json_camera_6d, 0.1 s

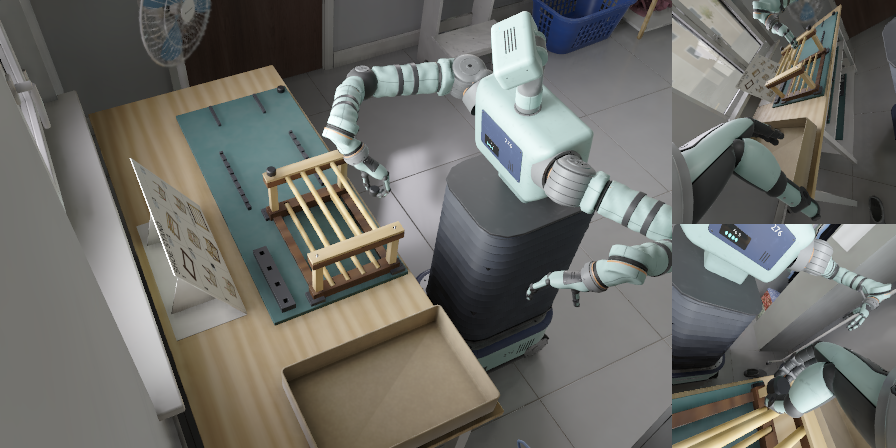R 102 -90 1717, -1 64 77, 90 35 -27, 20, tips 13 22 104, 18 54 105, 4 55 105. L 481 164 1451, -2 64 77, 97 21 -15, 81, tips 13 10 103, 18 -89 104, 3 -90 105. Base. Camera 1489, 1 -64 -76
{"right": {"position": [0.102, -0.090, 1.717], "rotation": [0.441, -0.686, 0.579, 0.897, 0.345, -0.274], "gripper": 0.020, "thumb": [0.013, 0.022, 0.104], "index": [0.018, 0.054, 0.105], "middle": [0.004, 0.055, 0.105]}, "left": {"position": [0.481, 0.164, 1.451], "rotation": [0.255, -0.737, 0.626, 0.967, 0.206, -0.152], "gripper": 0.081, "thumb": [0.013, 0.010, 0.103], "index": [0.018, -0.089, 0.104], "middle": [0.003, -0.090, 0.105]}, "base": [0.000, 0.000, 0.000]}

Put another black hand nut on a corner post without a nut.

{"right": {"position": [0.130, -0.051, 1.688], "rotation": [0.253, -0.737, 0.627, 0.967, 0.200, -0.156], "gripper": 0.005, "thumb": [0.014, 0.036, 0.100], "index": [0.018, 0.045, 0.102], "middle": [0.003, 0.050, 0.103]}, "left": {"position": [0.482, 0.164, 1.451], "rotation": [0.255, -0.738, 0.625, 0.967, 0.207, -0.151], "gripper": 0.081, "thumb": [0.013, 0.010, 0.103], "index": [0.018, -0.089, 0.104], "middle": [0.003, -0.090, 0.105]}, "base": [0.000, 0.000, 0.000]}
